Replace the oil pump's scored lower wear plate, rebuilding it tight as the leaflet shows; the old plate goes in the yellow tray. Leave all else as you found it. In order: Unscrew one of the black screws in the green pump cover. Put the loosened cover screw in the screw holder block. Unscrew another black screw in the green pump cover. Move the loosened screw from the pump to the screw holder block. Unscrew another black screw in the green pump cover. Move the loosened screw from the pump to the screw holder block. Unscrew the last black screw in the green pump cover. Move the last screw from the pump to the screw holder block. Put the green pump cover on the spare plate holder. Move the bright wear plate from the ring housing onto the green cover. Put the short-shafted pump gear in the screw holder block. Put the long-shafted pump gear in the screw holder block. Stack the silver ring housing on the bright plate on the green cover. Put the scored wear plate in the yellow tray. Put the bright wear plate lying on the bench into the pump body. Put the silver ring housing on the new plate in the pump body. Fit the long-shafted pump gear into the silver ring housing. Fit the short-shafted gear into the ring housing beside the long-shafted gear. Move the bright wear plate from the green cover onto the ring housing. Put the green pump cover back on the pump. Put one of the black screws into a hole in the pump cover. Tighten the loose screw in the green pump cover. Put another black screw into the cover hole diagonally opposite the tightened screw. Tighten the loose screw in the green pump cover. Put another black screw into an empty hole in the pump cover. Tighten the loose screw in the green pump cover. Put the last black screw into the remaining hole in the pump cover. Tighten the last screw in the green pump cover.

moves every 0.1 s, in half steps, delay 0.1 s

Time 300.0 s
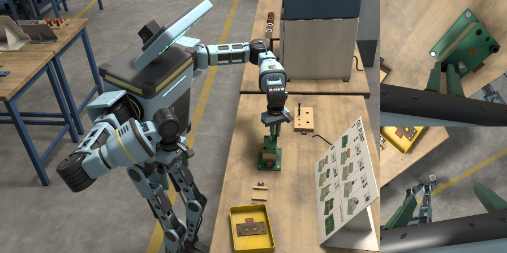C536 R464724488500600501448501415110e393695471 L564777593500600501402500482012e559710668

L502500502502612500500
L502500502500612502500e500494500
L502500502500612502500
L504500502500612500500
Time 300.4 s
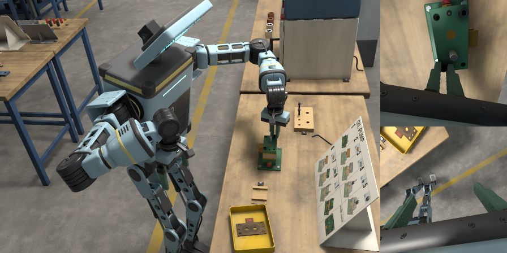C536 R464724488500600501448501415110e393695471 L564777593500600502422499562012e559709667

L504500502500612500500e502494500
L504500502500612502500
L504500502500612502500
L504500502500612500500e500494500
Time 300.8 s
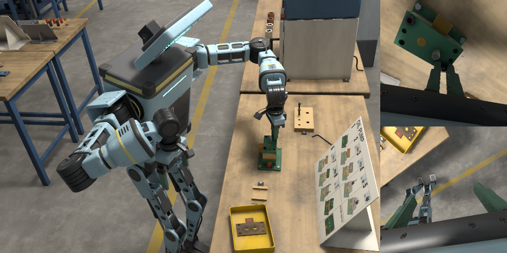C536 R464725488500600501448501415110e393696471 L564777593500600502495498600012e559709667

L504500500500612500500
L504500500500612502500
L504500500500612502500e500496500
L504500500498584500500
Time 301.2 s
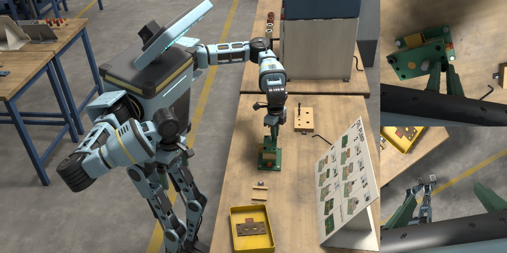C536 R464724488500600501448501415110e393696471 L564777593500600502579499561012e559708667

L504500500498538500500
hold
hold
L502500500500488498510
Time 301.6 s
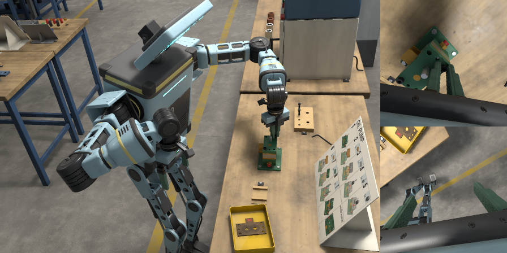C536 R464724488500600501448501415110e393695471 L564777593500600502593499537012e559708667

L502500500500470498507
L502500500500436500500
L502500500500404498500e500500498
L500500500500390498500
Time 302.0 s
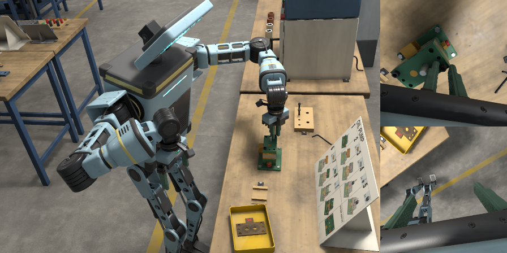C536 R464724488500600501448501415110e393695471 L564777593500600502581499559019e559708667

L498500498500388498500
L500500500500386498500e500500498
L500500500500388498500
L500500500500388498500
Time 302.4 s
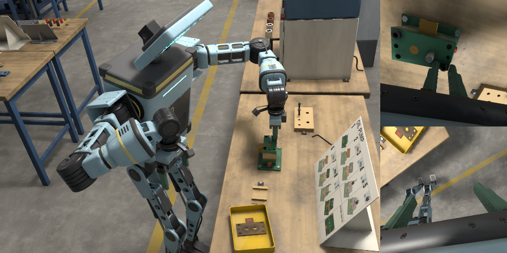C536 R464724488500600501448501415110e393695471 L565777593501600502498499600019e559708667

L498502500500388500500e500502500
L500500500500388498500
L500498500500388498500
L498500500500388498500
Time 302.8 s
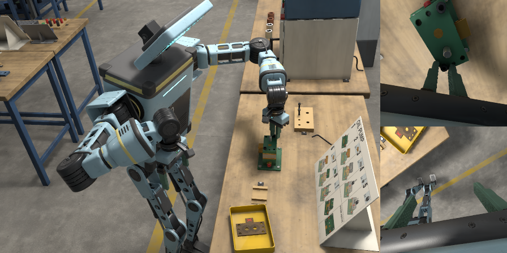C536 R464724488500600501448501415110e393695471 L564777593501600501431499572019e559709667

L500500500500386498500e500500498
L502500500500386500500
L502500500500388500500
L500502502502388498500e500502500
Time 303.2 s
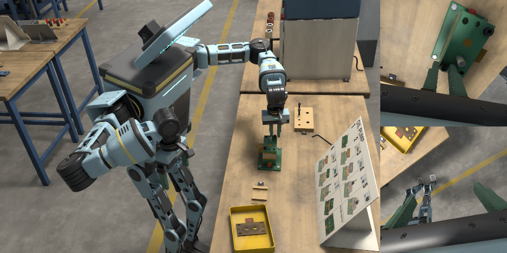C536 R464724488500600501448501415110e393695471 L564777593500600501401500484019e559710668

L500500500500388498500
L498498498500388498500
L498500500500388498500e500502500
L500500500500388498500
